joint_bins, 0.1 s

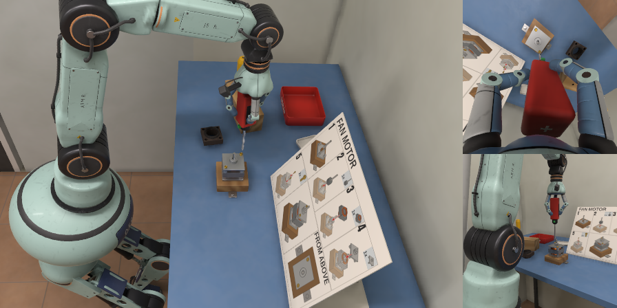R joints -22 -4 101 -2 74 -83, 351 143 248, -2 3 -100, -27 96 3, 39, tips 0 -24 144, 34 6 146, -16 18 144. Torso joints 198. Base. Camera 356 -683 998, -3 67 -74, 99 12 7

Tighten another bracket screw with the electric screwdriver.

127 129 128 127 128 129 44 128 128 128 128 128 128 128 128 128 128 128 128 128
